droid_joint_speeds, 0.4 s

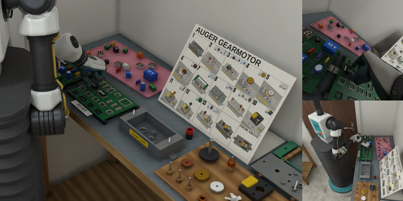R joints -25 3 125 -31 -80 59, 272 -333 38, 3 -4 -100, 54 -84 5, 5, tips 15 32 124, 16 60 126, 6 44 68, -10 42 60, -21 40 55. Torso joints 447. Base. Camera -1234 -315 1039, 81 -12 -58, -11 -99 6

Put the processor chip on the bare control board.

[-0.01, 0.01, -0.04, 0.00, 0.04, 0.03, 1.00, 0.000, 0.000, 0.000, 0.000, 0.000, 0.000, 0.000, 0.000, 0.000, 0.000, 0.000, 0.000, 0.000, 0.000, 0.000, 0.000, 0.000, 0.000, 0.000]
